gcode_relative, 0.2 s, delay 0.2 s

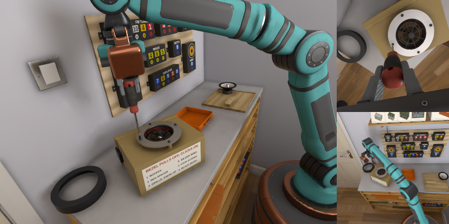R 692 454 1140, 0 0 -100, -74 -67 -1, 30. Camera 377 824 1301, 43 -78 -46, -90 -43 -10

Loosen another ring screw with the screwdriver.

G91 G1 X0.2 Y-0.1 Z0.1 A0.1 B0.1 C14.0 S21.0
